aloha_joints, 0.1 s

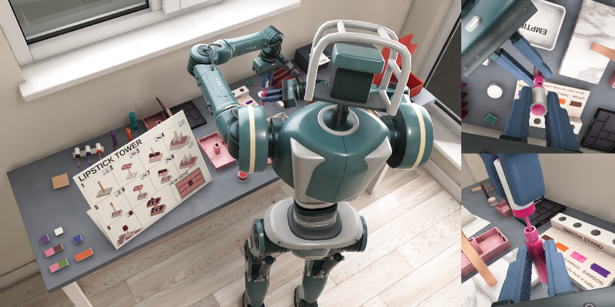R joints 65 17 -98 65 -9 30 -109, 517 105 138, 9 95 -29, 100 -9 0, 16. L joints 95 24 -103 82 -84 80 87, 518 106 216, -1 1 -100, -51 86 1, 16. Torso joints 480. Base. Camera -686 321 1366, 60 -5 -80, -4 -100 2
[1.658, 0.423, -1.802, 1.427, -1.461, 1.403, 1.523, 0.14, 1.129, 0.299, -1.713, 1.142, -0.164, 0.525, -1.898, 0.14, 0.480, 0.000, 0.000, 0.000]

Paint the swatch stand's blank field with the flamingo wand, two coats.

[1.681, 0.441, -1.788, 1.445, -1.447, 1.420, 1.523, 0.00, 1.128, 0.297, -1.714, 1.140, -0.164, 0.525, -1.898, 0.00, 0.480, 0.000, 0.000, 0.000]
